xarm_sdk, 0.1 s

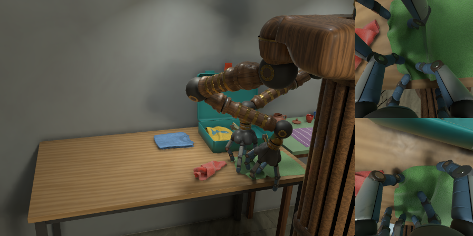R 523 91 19, 0 0 -100, -58 -81 0, 55, tips 0 -47 179, 90 0 179, 0 27 179, -116 0 176. L 382 86 19, 31 18 -93, 51 -86 0, 29, tips 0 20 179, 45 0 179, -1 -28 177, -113 0 177. Base. Camera -897 902 872, 89 -28 -37, -29 -96 3
right.set_servo_cartesian([523.4, 91.4, 19.4, 179.8, 0.1, -35.6])
right.set_gripper_position(239)
right.move_thumb(0.0, -47.1, 178.7)
right.move_index(89.5, 0.0, 179.0)
right.move_middle(0.1, 27.4, 178.9)
right.move_ring(-116.0, 0.0, 175.9)
left.set_servo_cartesian([381.7, 86.1, 19.4, 179.7, -21.1, 30.9])
left.set_gripper_position(124)
left.move_thumb(0.0, 19.9, 179.1)
left.move_index(45.3, -0.1, 178.6)
left.move_middle(-1.0, -28.3, 177.5)
left.move_ring(-113.0, 0.0, 177.3)
base.move(0.0, 0.0, 0.0)

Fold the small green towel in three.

right.set_gripper_position(238)
right.move_thumb(0.0, -46.7, 178.9)
right.move_index(90.2, 0.0, 179.4)
right.move_middle(0.1, 27.1, 178.9)
right.move_ring(-116.5, 0.0, 175.8)
left.set_servo_cartesian([381.6, 86.2, 19.4, 179.7, -21.1, 30.9])
left.set_gripper_position(147)
left.move_thumb(0.0, 20.2, 179.0)
left.move_index(45.2, -0.1, 178.9)
left.move_middle(-0.2, -33.7, 178.6)
left.move_ring(-113.3, 0.0, 177.2)
